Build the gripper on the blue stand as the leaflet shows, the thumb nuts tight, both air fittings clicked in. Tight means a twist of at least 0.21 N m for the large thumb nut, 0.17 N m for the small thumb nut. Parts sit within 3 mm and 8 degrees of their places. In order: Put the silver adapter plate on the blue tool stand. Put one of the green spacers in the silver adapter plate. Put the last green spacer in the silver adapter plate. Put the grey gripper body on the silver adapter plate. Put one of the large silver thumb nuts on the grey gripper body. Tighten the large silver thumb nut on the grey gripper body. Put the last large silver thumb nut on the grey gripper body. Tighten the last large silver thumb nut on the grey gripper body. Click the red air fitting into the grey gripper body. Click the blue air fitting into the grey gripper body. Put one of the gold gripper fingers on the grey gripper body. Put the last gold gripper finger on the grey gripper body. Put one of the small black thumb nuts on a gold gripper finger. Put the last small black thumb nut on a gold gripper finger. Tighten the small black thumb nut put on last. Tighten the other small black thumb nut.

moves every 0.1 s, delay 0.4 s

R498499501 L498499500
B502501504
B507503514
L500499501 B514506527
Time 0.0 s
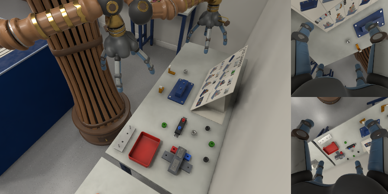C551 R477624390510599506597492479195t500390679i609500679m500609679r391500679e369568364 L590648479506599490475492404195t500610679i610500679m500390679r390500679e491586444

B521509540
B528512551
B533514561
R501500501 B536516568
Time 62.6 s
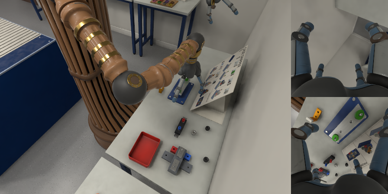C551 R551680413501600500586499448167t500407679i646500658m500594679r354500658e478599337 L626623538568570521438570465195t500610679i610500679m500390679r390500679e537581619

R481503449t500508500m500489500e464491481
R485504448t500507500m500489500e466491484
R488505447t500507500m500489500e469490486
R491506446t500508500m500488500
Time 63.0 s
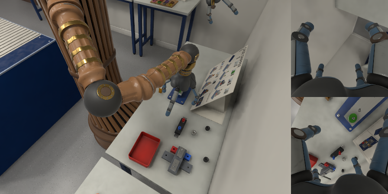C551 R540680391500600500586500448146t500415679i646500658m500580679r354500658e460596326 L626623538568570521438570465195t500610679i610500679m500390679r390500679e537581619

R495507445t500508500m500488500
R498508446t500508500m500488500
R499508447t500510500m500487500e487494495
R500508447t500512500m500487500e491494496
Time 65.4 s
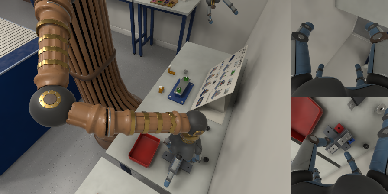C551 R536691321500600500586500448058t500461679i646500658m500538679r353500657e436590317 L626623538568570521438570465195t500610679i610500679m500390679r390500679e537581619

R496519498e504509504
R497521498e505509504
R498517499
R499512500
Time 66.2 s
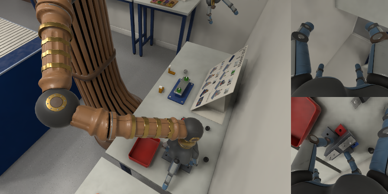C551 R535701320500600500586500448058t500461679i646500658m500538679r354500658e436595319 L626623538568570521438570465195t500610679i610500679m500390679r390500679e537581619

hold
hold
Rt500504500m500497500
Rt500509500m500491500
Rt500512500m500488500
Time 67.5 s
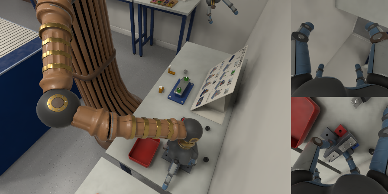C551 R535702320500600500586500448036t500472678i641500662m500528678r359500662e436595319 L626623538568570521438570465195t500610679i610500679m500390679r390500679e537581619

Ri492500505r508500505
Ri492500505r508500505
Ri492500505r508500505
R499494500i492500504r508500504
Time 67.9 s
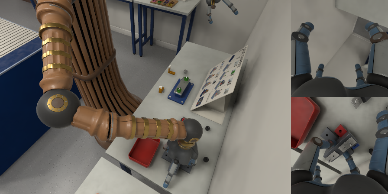C551 R535702320500600500586500448035t500473678i631500668m500528678r368500669e436595319 L625623538568570521438570465195t500610679i610500679m500390679r390500679e537581619

R499484500i492500504r505500502
R500473505500497500500i494500503r503500501
R503464521500492500500r504500502e504481494
R505464537500487500500e509481495
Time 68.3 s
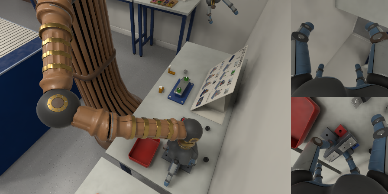C551 R535702320500600500586500448035t500473678i622500674m500528678r378500675e436595319 L626623538568570521438570465195t500610679i610500679m500390679r390500679e537581619

R507469549500483500500e515485498
R508473554500480500500e520488500
R509474556500478500500e525489502
R509475556500476500500e528488503
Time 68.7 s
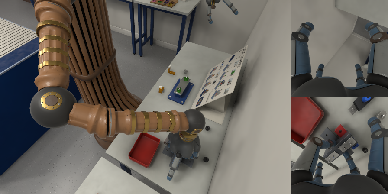C551 R536689328500600500591500458035t500473678i616500677m500528678r383500677e436588317 L625623537568570521438570466195t500610679i610500679m500390679r390500679e537581619

R509477557501475500500e532488505
R508479557501475501500e535488507
R508481558501474501500e537491510
R509484559501473500500e539493513
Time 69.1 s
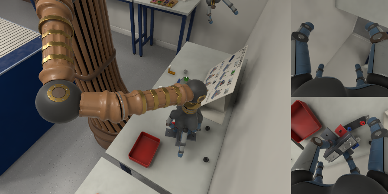C551 R541679352500600499599499490035t500473678i616500677m500528678r384500677e445583317 L626623538568570521438570465195t500610679i610500679m500390679r390500679e537581619

R509488559501474500500e541495516
R509492559500474500500e543497519
R509495560500475500500e544500523
R508497560501476500500e543501526
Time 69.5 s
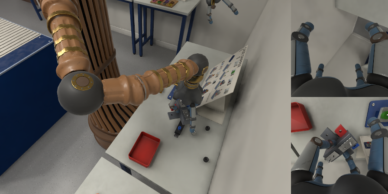C551 R545672377500600500596500529035t500473678i616500677m500528678r384500677e460579320 L626623538568570521438570465195t500610679i610500679m500390679r390500679e537581619

R508499559501477500500e543503530
R508500557501479499500e541502531
R507501554501482499500e538502532
R506502547501485500500e533503531
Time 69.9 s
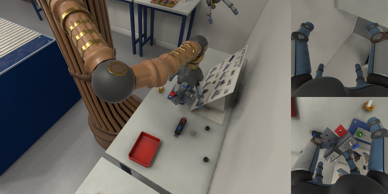C551 R550670403500600499578501563035t500473678i616500677m500528678r384500677e479578330 L626623538568570521438570465195t500610679i610500679m500390679r390500679e537581619

R505505537501489500500
R503507526500493499500
R501509512500497499500
R499509502
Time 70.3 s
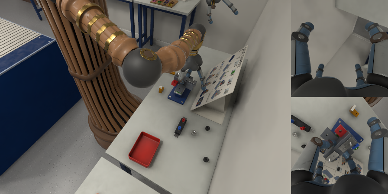C551 R554672427499600500557501582035t500473678i616500677m500528678r384500677e496579343 L626623538568570521438570465195t500610679i610500679m500390679r390500679e537581619

hold
R498499499
hold
hold
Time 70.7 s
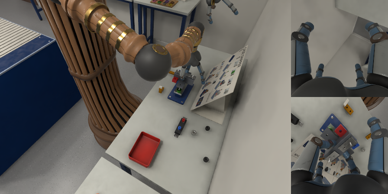C551 R556677434500600499551501586035t500473678i616500677m500528678r384500677e500582349 L626623538568570521438570465195t500610679i610500679m500390679r390500679e537581619

R498499500501499500500
R498500500501499501500
R498500499
R499501499
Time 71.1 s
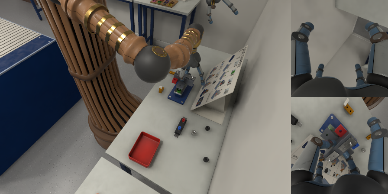C551 R555677434500600500552500586035t500473678i616500677m500528678r384500677e500583349 L626623538568570521438570465195t500610679i610500679m500390679r390500679e537581619

R498502500
R498502500
hold
hold
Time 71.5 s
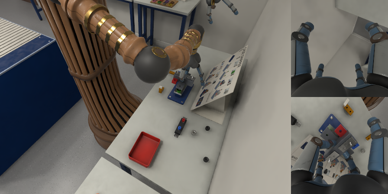C551 R555678434499600501551500586035t500473678i616500677m500528678r384500677e500583349 L626623538568570521438570465195t500610679i610500679m500390679r390500679e537581619

hold
hold
hold
R498497499
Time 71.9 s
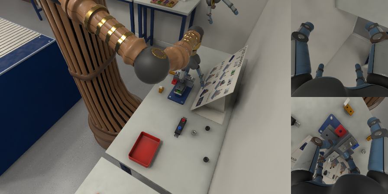C551 R555680434499600500551500586035t500473678i616500677m500528678r384500677e500584349 L626623538568570521438570465195t500610679i610500679m500390679r390500679e537581619

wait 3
R498501500
R498504500
R499505500
R499503500
R498501499
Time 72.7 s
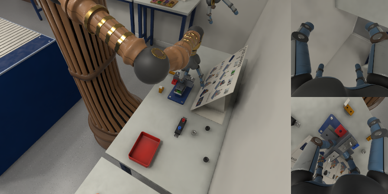C551 R555681434499600500551500586035t500473678i616500677m500528678r384500677e500585349 L626623538568570521438570465195t500610679i610500679m500390679r390500679e537581619

hold
hold
hold
hold
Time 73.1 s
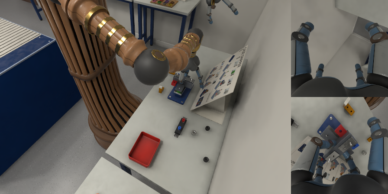C551 R555683434499600501551500586035t500473678i616500677m499528678r384500677e499586349 L626623538568570521438570465195t500610679i610500679m500390679r390500679e537581619

R499500500t500517491m501474486 L494505494t500497500i497500500m500503500r503500500
Rt500506497m501491496 L488512489t500492500i491500500m500509500r509500500
Rt500499500m500501500 L483518483t500488500i488500500m500512500r512500500e506514492
R499497500t500499500m500501500e502496500 L480523479t500490500i489500500m500511500r511500500e508516488
R499488499t500499500m500502500e502491499 L477528475500500500500t500492500i489500500m500511500r511500500e510520485
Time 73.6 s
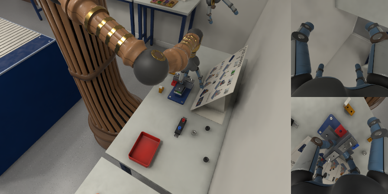C551 R555683434499600500551500586035t500473678i616500677m499528678r384500677e499586349 L625624537568570521438570465195t500609679i609500679m500391679r391500679e537582618

R498476498t500499500m500502500e501487496 L474531472t500495500i489500500m500511500r511500500e511524482
R497467491499500498500t500495500i506500497m500506500r494500497e498481490 L472532472t500495500i489500500m500511500r511500500e511525480
R496464481498500496500t500493500i517500491m500506500r483500491e493477484 L472532472500501501500t500494500i489500500m500511500r511500500e509524481
R494473466496500495500i517500491r483500490e484478478 L472531472499509504500t500493500i489500500m500511500r511500500e501514491
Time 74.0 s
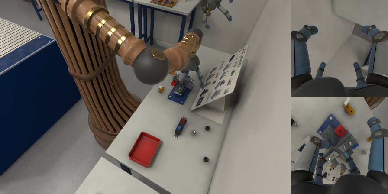C551 R555681434499600501551500586040t500470678i616500677m499530678r384500677e500584349 L617634528568570520438570465171t500596679i595500679m500405679r405500679e540589614

R494483454494500493500i516500490r484500489e477481474 L474530474499517508500t500492500i489500500m500511500r511500500e494502504
R493489448493500492500i514500489r487500490e473482472 L476528478499523511500t500491500i488500500m500512500r512500500e490491513
R493491448492500491500i512500490m501501501r488500491e471483473 L479525480499526513500t500491500i488500500m500512500r512500500e491483517
R493492448492500490500t500499501i509500493e470484475 L481522482500527513500t500491500i488500500m500512500r512500500e497475515
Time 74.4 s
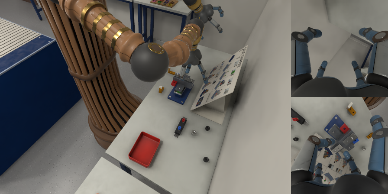C551 R554668426504600497551500586052t500464678i629500670m499536678r371500670e496575342 L606649516568572516435569468150t500588679i581500679m500419679r419500679e542598608

R493493448491500490500r495500496e469485477 L483521483501528513500t500491500i488500500m500512500r512500500e504470510
R493493447491500489500e468486479 L484520483502528513500t500491500i488500500m500512500r512500500e511468505
R493493447490500489500e467488480 L485518483503528513500t500489500i488500500m500512500r512500500
R493493448490500489500e467489482 L485518483504528512500t500488500i487500500m500513500r512500500
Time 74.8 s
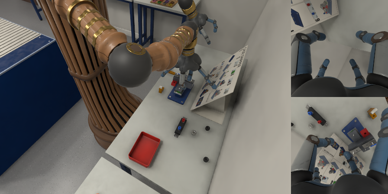C551 R552664403518597486551503586055t500463678i644500659m500537679r356500659e482567329 L596661506557582494418556496125t500577679i567500679m500433679r433500679e540592613

R493492448491501488500e464491483 L485518483505527512500t500488500i487500500m500513500r513500500
R492493448491501488500e463491484 L485518483507527511500t500487500i487500500m500513500r513500500
R493493448491500488500 L485518482508528510500t500487500i487500500m500513500r513500500
R493493448491500489500 L485519481509528509500t500487500i487500500m500513500r513500500
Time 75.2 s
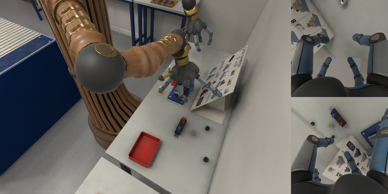C551 R550660379534590473551507586055t500462679i646500658m500537679r354500658e467562320 L588671499535591480415540534097t500564679i553500679m500447679r447500679e547579612

R493493447491500490500 L484520481510527508500t500487500i487500500m500513500r513500500
R493493448492500490500e463497492 L483521480511526506500t500487499i494500499m500506499r506500499
R493493449492500490500e463497493 L482521479510525505500t500487499i494500499m500506499r506500499
R493493452493500491500e465500495 L483520481509522504500t500493500i498500499m500502499r502500499
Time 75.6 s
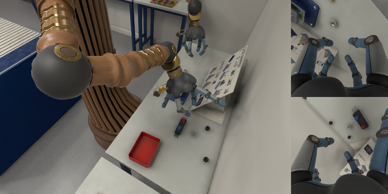C551 R548657356548579461553509584055t500462679i646500658m500537679r354500658e449558314 L581680491513597482432522570066t500548679i537500679m500463679r462500679e562569599

R494494457495500493500e471499497 L485518484508517502500t500494497i486500495m500514495r514500495
R495495466496500495500e478499498 L487514488506512501500t500499500i499500500m500501500r501500500
R497495475497500496500e484501499 L491509491504508501500t500499500i499500500m500501500r501500500
R498497487e493502500 L495505496502504500500t500488495i486500492m500514492r514500492
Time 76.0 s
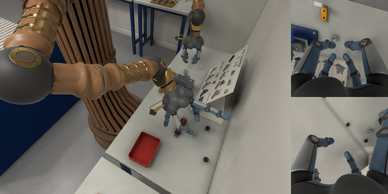C551 R546654334558567453554511583055t500462679i646500658m500537679r354500658e432557311 L574689483501600494462506592042t500533679i529500679m500471679r471500679e575567578

R499498497499501499500e501502500 Lt500500501i503500502m500497502r498500502
Re503503500 L499500502t500500501i499500500m500500501r500500501
Lt500492497i489500495m500511495r511500495
Lt500500501i506500502m500495502r494500502
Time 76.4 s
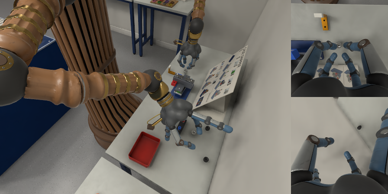C551 R544653322561562451555512583055t500462679i646500658m500537679r354500658e425556310 L570694479500600501474499597036t500531678i525500677m500475677r475500677e578569568

hold
hold
L500499500m500494502
R500499502 L501500501
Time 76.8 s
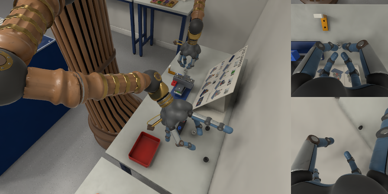C551 R544652322561561450556512582055t500462679i646500658m500537679r354500658e424557310 L570694479500600501475499597017t500522675i515500673m500485674r485500674e579569567

hold
hold
hold
L499507500
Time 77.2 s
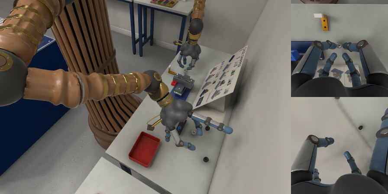C551 R544652322561561450556512582055t500462679i646500658m500537679r354500658e424557310 L570694479500600501474499597036t500528679i528500678m500473679r472500679e579570567

L499516499499501500500
L498520498
L499519499
L499516501
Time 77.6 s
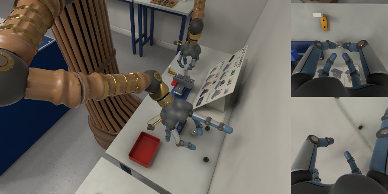C551 R545652322561561450556512582055t500462679i646500658m500537679r354500658e424557310 L570696479500600501474499597036t500528679i528500679m500472679r472500679e579570567

L499510501
L499504500
hold
hold
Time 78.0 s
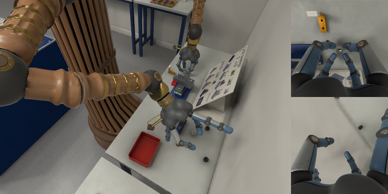C551 R545652322561561450556512582055t500462679i646500658m500537679r354500658e424557310 L570704478500600500475500597036t500528679i528500679m500472679r472500679e578577565

Lt500498500i498500500m500503500r502500500
Lt500492500i492500500m500508500r508500500
Lt500498499i499500499m500502499r502500499
Lt500496498i493500497m500507497r507500497
Lt500497500i497500500m500504500r504500500
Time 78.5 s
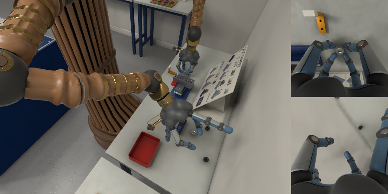C551 R544652322561561450556512582055t500462679i646500658m500537679r354500658e424557310 L570705478500600500475500597035t500528679i528500679m500473679r472500679e578578565

Lt500498501i498500501m500503501r503500501
Lt500501500i501500500m500500499r500500499
Lt500498497i494500496m500507495r506500495
Lt500494496i490500494m500511493r510500493
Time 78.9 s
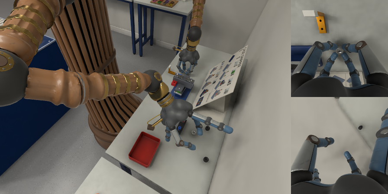C551 R545652322561561450556512582055t500462679i646500658m500537679r354500658e424557310 L570705478500600500475500597025t500523677i523500677m500478678r478500677e578578565

Lt500495497i493500496m500507496r507500496
Lt500496498r506500497
hold
Li493500497r507500497
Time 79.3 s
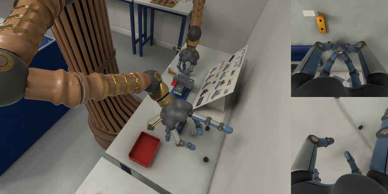C551 R545652322561561450556512582055t500462679i646500658m500537679r354500658e424557310 L570705478500600500475500597024t500523677i522500677m500479677r479500677e578578565

Lt500496498m500507497
L499498501
L499489501t500495498i492500496
L499477500m500508496r508500496e504483499
L497467493
